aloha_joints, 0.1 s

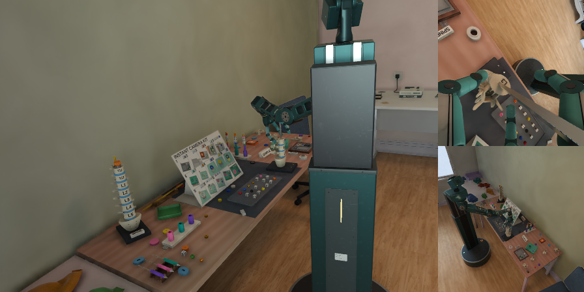R joints -54 56 48 -40 -92 -156, 477 352 216, -3 -51 -86, -97 -20 15, 91, tips 0 -55 152, 48 28 152, -44 25 153. Torso joints 668. Base. Camera -1330 -37 841, 86 38 -33, 36 -93 -12
[-0.936, 0.972, 0.830, -0.692, -1.602, -2.724, 0.61, 0.000, -0.055, 0.152, 0.048, 0.028, 0.152, -0.044, 0.025, 0.153, 0.668, 0.000, 0.000, 0.000]

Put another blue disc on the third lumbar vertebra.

[-0.934, 0.979, 0.856, -0.693, -1.628, -2.747, 0.63, 0.000, -0.055, 0.152, 0.047, 0.027, 0.153, -0.048, 0.027, 0.152, 0.668, 0.000, 0.000, 0.000]
